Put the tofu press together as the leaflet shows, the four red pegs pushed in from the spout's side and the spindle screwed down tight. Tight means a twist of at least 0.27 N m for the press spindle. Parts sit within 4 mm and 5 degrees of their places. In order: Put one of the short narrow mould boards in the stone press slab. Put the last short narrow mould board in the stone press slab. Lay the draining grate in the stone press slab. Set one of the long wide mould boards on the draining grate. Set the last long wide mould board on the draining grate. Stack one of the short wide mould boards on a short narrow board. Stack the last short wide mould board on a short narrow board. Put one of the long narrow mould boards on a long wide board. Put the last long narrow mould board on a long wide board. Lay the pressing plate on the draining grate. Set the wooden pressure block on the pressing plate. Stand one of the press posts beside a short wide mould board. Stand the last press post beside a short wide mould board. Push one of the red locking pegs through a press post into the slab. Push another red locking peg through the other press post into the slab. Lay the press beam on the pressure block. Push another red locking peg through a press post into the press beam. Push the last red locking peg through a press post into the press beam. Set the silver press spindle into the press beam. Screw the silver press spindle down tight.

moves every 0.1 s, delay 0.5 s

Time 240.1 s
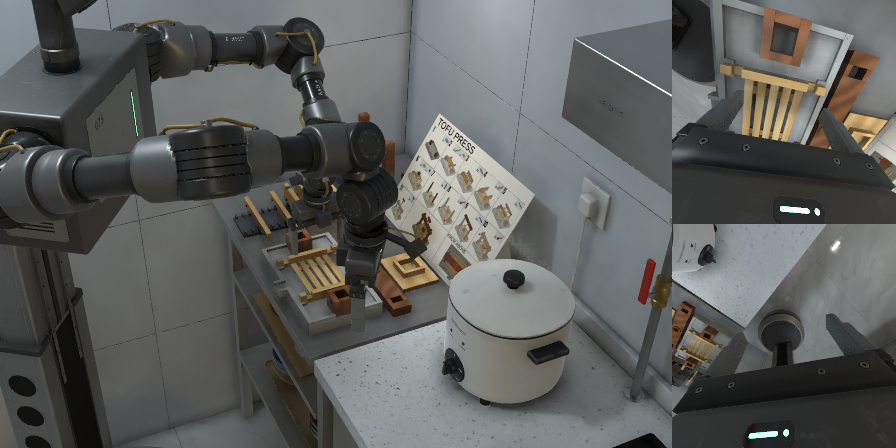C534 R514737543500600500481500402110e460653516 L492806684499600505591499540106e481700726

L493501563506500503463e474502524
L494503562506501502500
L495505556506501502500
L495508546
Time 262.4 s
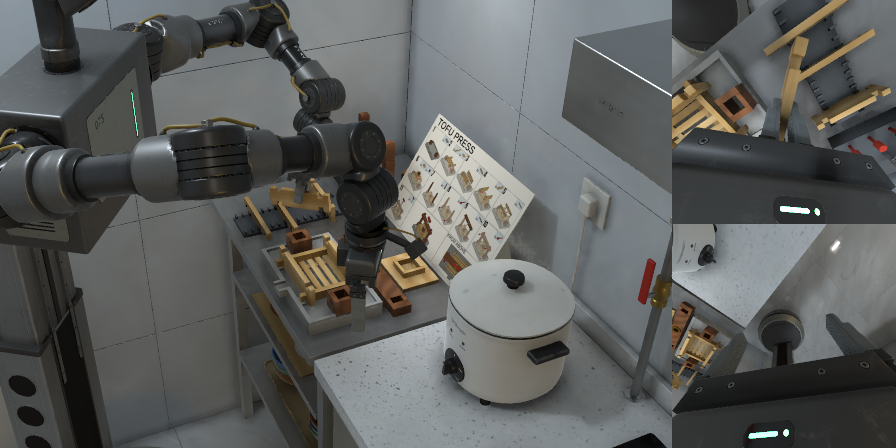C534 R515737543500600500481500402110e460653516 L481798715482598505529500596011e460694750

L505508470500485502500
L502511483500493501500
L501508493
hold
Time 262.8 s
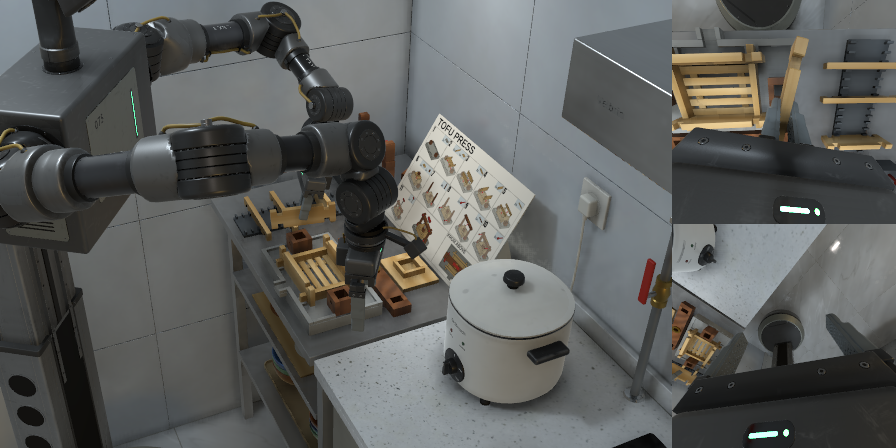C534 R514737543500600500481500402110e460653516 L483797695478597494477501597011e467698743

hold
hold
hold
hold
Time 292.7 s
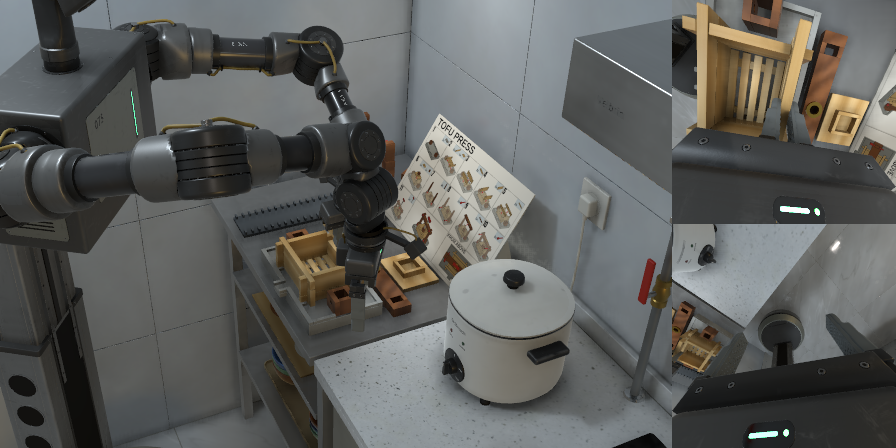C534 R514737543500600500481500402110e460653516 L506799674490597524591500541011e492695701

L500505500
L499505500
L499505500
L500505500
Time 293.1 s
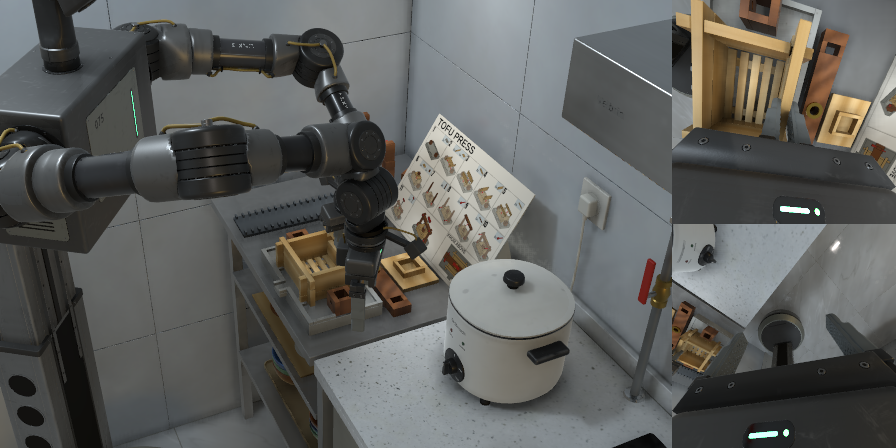C534 R514737543500600500481500402110e460653516 L506801674490597524591500541011e492697700

L500505500
L500505500
L500505500
L500505500
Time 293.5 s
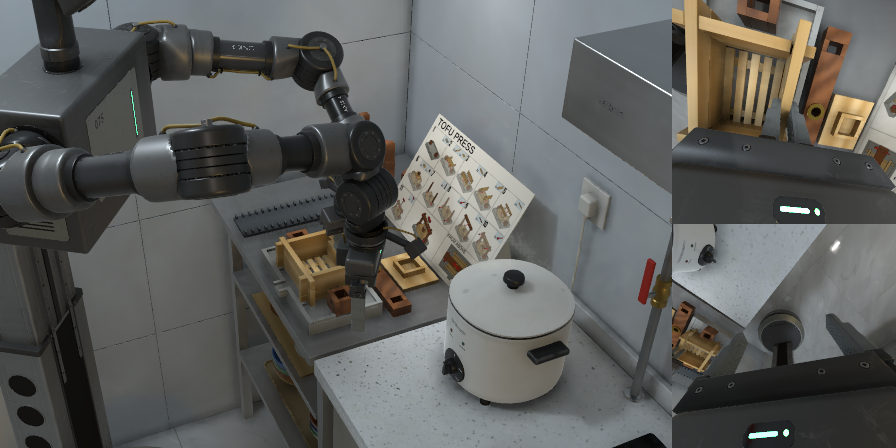C534 R514737543500600500481500402110e460653516 L506803674490597524591500541011e492698700

L499505500
L499504500
hold
L500501500
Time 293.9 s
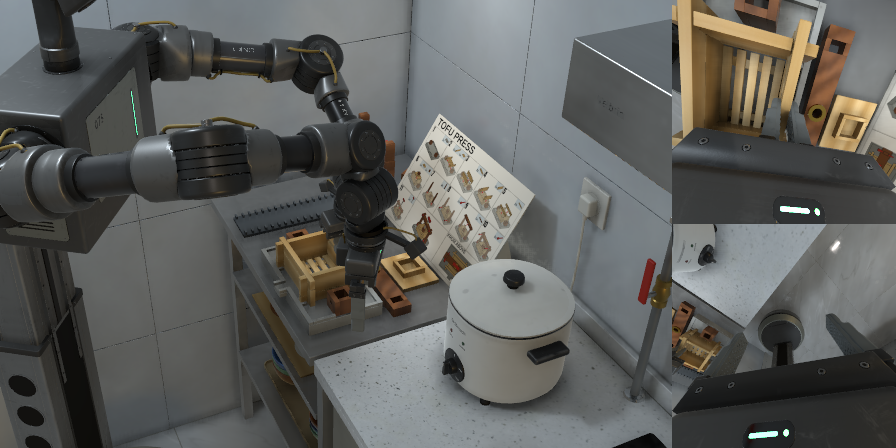C534 R514737543500600500481500402110e460653516 L506805674490597524591500541011e492700699

hold
hold
R495503504499498500500 L500501500500500500511
R489506508498496500500 L500500500
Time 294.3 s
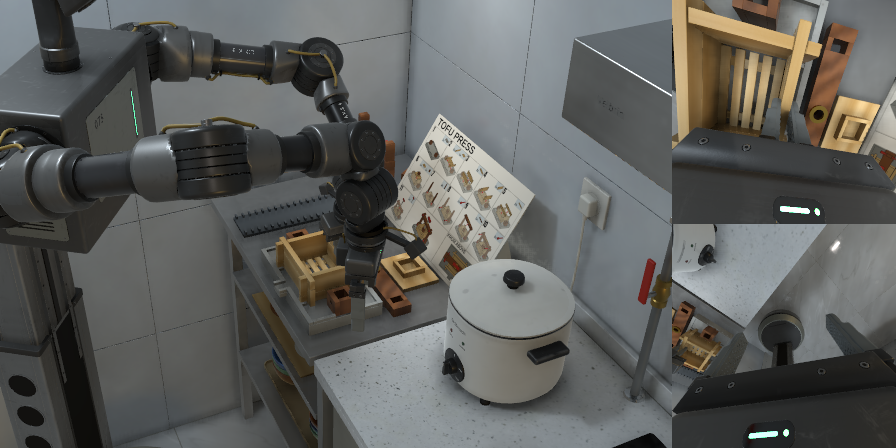C534 R514737543500600500481500402110e460653516 L506807674490597524591500541011e492701699

R482511512495492501500 L500493500
R476515516492487502500 L500483499
R471521520489483503500 L500472496498501500500
R470524521488482504500 L498465490497503501500
R476527517490484505500 L496461474494507502500e505471496
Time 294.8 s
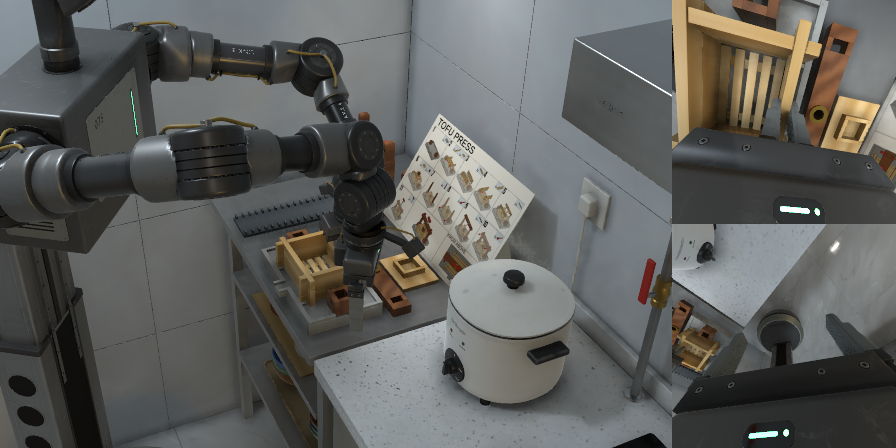C534 R513738544500600499483499402110e460653516 L506807674490597524591500541011e492701699

R485526509493488504500e509510522 L494463458492511503500e507466484
R494523502496493502500 L493467445491514504500
R498517499498497501500 L493472439491514504500
R499510498 L493478443492512503500
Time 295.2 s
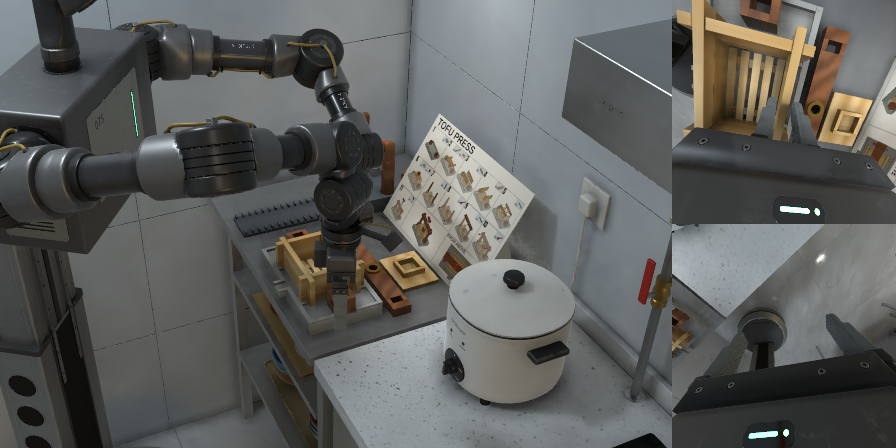C534 R503745550498599487502487401110e462654520 L506799673490597522592500540022e492697701

R500503500 L493483454493509501500
L495489469495505501500
L497492480
L499496489
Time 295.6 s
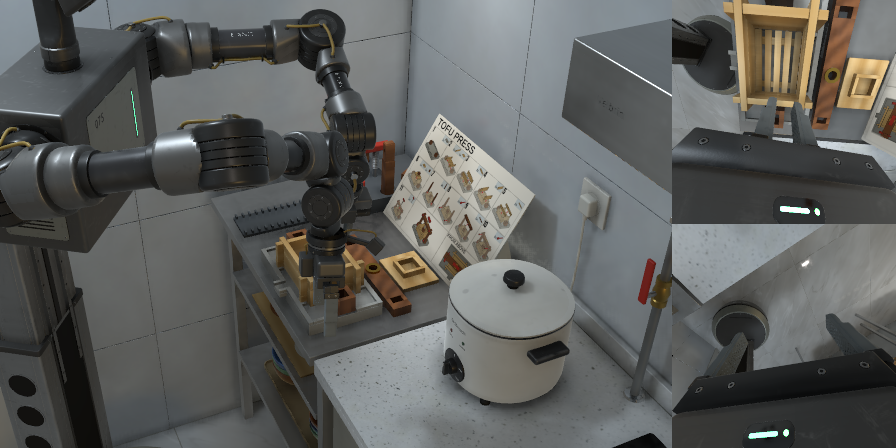C534 R498755554497597477517478404110e466658529 L504784655489599513597508524022e494685696

hold
hold
hold
hold
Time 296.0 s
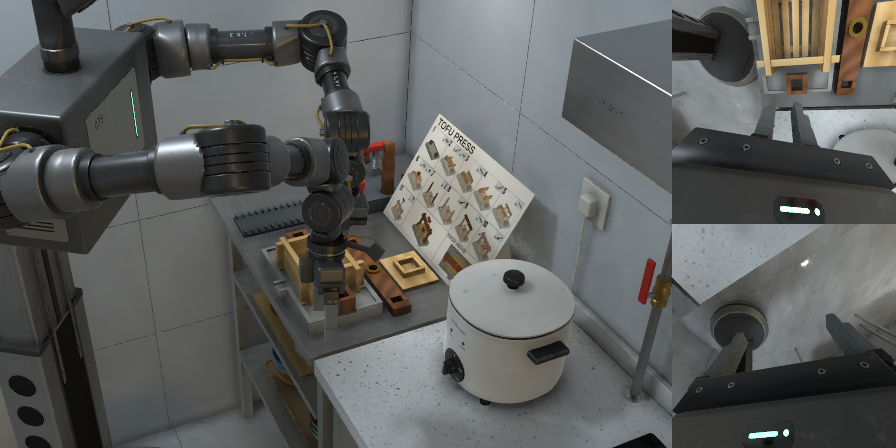C534 R498757554497597476518477404110e466660529 L501778638488599506599511512022e496681686

hold
B500500501
B500500507
B500500520
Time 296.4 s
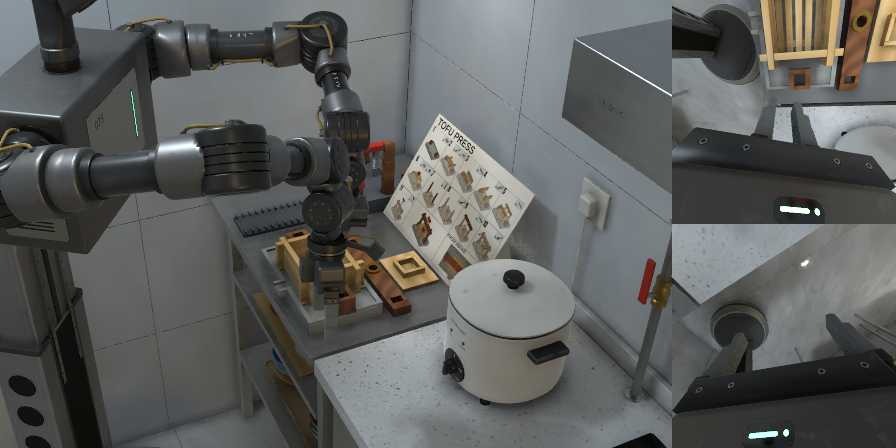C534 R498757554497597477518477404110e466660529 L501777636488599506599512513022e496681684

L499500501 B500500535
R500499503 L499500503 B500500548
R500499504500499500500 L500500504 B500500559
R500499504 B500500566
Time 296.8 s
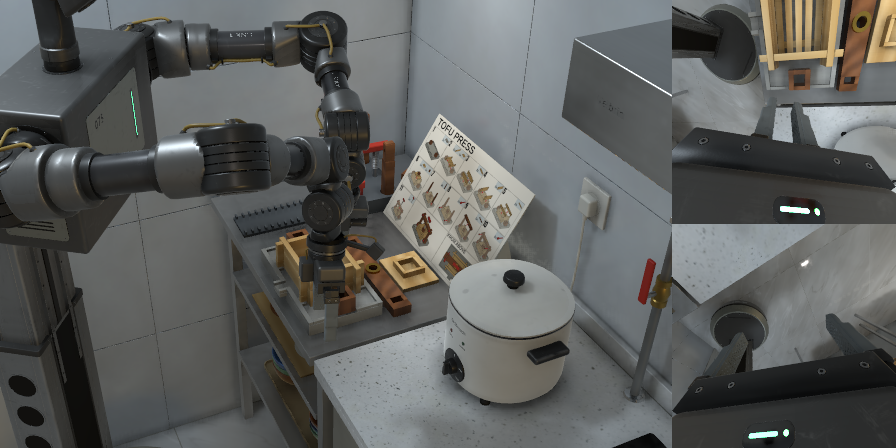C534 R498757554497597476518477404110e466660529 L501777636488599506599512513022e496681684

B500500571
L499500500 B500500572
B500500573
B500500567
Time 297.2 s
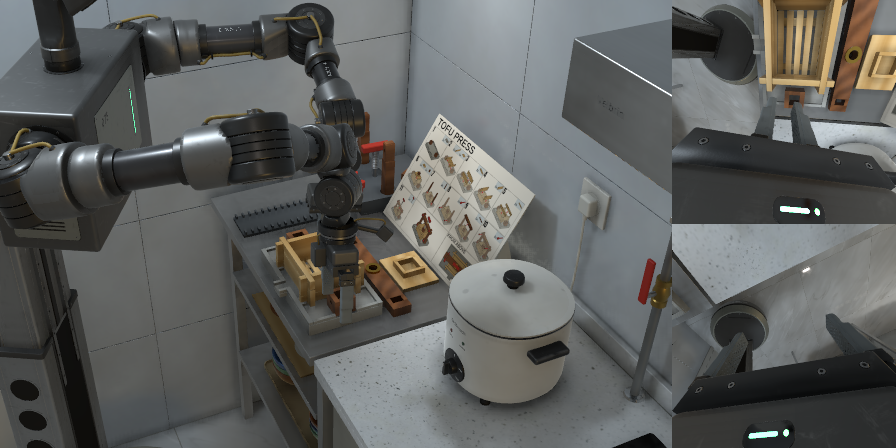C534 R504757569499597477529478407110e474660539 L498777651487599505596512524022e489681696

B500500561
B500500551
R500500498 L500499498 B500500541
B500500526
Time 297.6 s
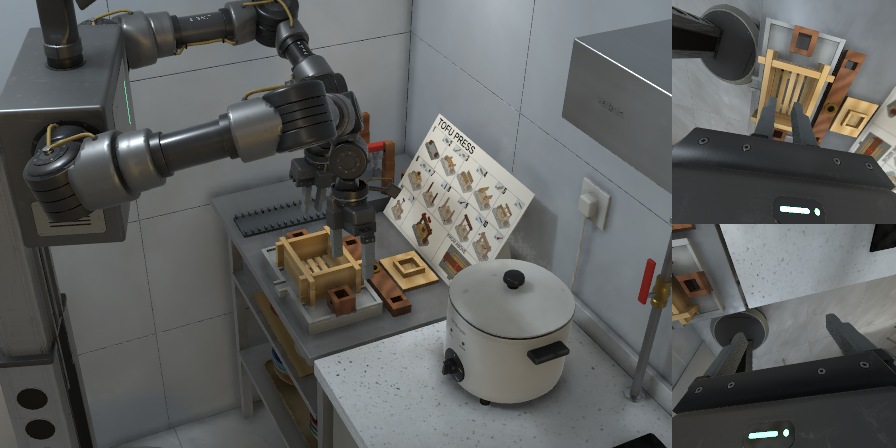C534 R511757599505597477549478416110e488659562 L487778678486599501589512544022e469681719

R501500497 L501499497 B500500512
R501500496 B505500502
B517500499
B531500499
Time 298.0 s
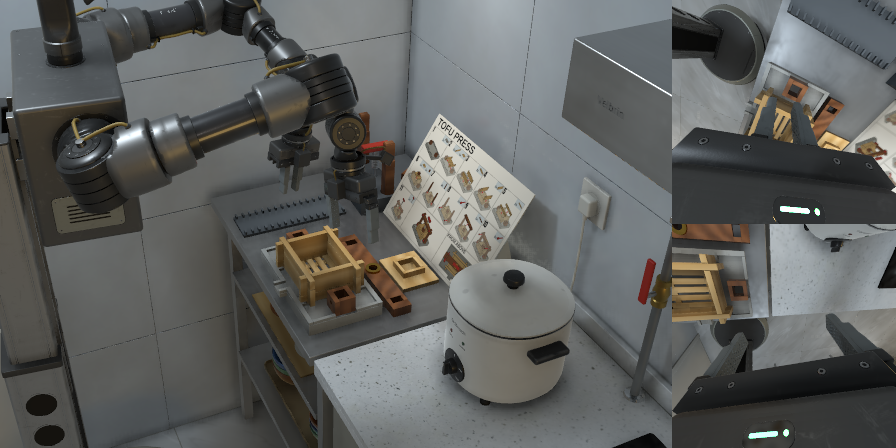C534 R512757624509597478563478426110e496659585 L474778698486599499580512559022e448681736

R505503503 B543500499
B550500500
B553500500
B552500500
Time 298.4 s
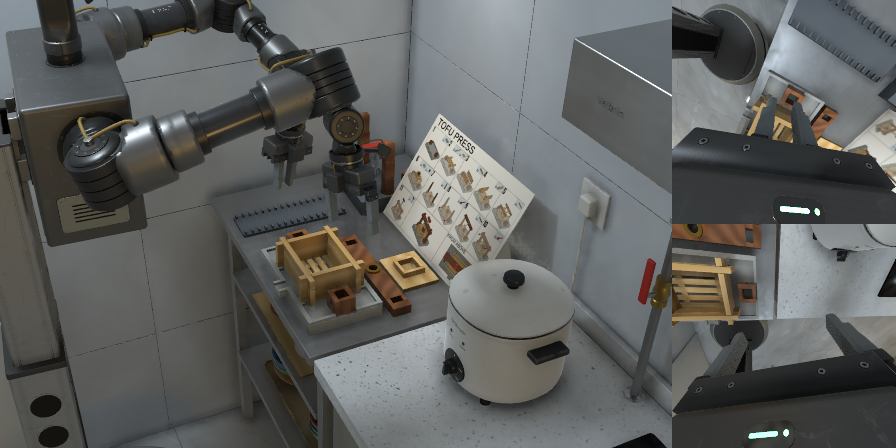C534 R512756628510597479565478428110e498659591 L472777701487599499578511562022e443681739

B546500500
B536500500
B524500500
B511500499
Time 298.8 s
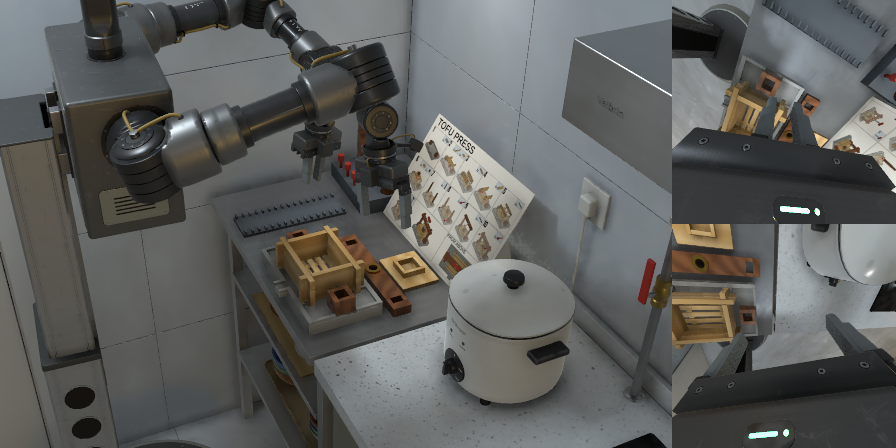C534 R531757636509597479566478428110e514659597 L491778708486599499578512562022e459681745

B502500493
B499500481
L498498497 B499500466
R501500497500501500500 B499500454
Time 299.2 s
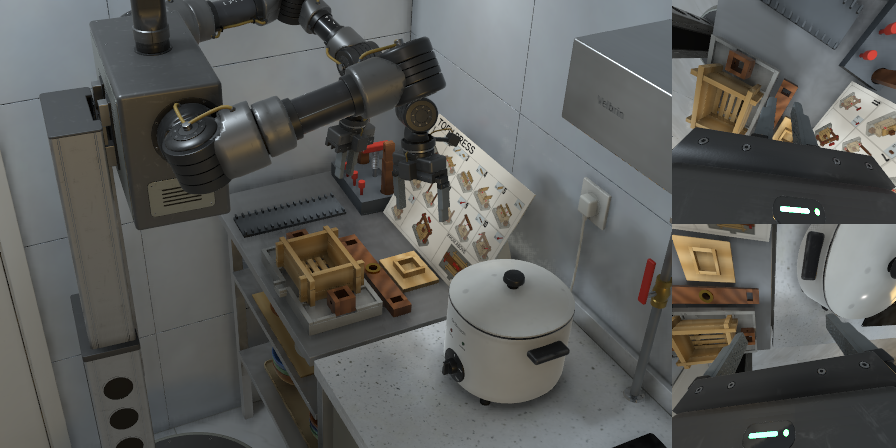C534 R549757642509597478566478428110e533659604 L509778714486599499578512562022e478681752

R503502497 L504501497 B500500443
B500500435
R500500499 B500500430
B500500427
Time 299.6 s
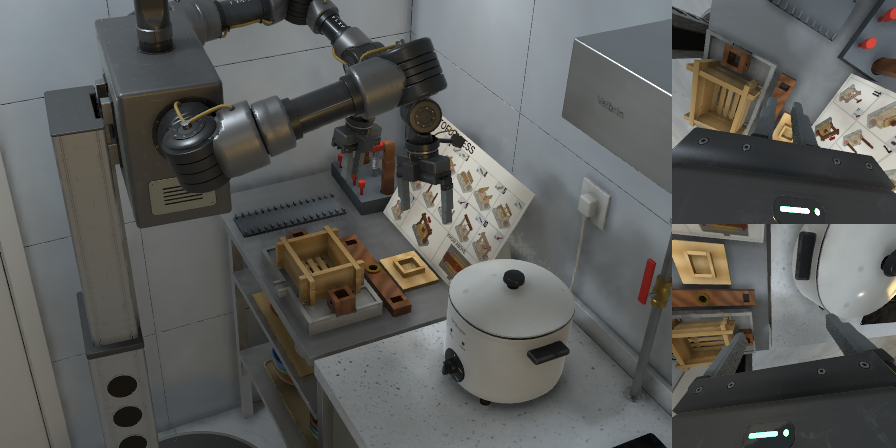C534 R549756637509597478563477425110e535659601 L512777711486599499580512559022e483681751

L498498499 B500500428
R499499499 B500500431
R500500500 B500500436
B500500446
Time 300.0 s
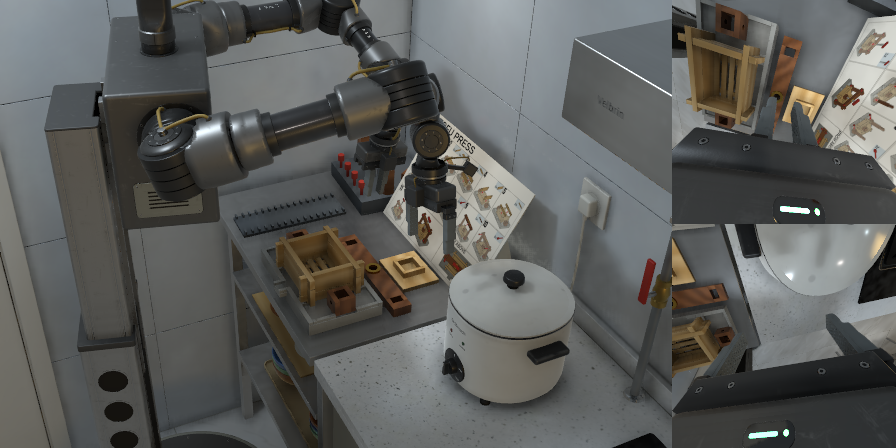C534 R549757611504597477548478415110e528660581 L526778690486599502589512544022e502681737

R500500502 B500500456
L499500502 B500500469
L499500503 B500500483
R500499503
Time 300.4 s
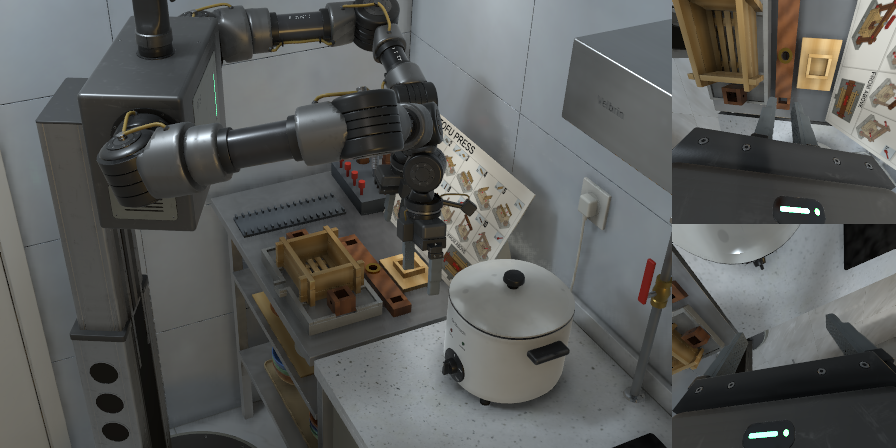C534 R541757581499597476528478407110e515659556 L536777664487599505597512523022e524681714

R501500503
hold
hold
hold
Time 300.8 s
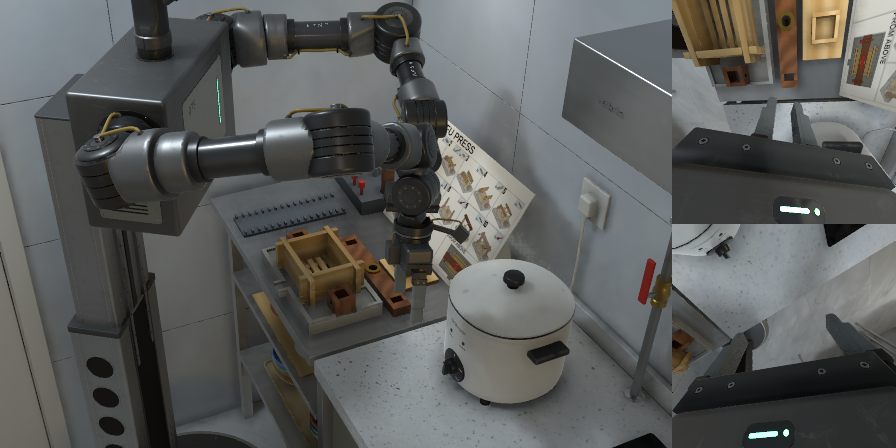C534 R535757566496597477517478404110e504660542 L539777648488599506599512512022e534681697

hold
hold
L500500501
hold
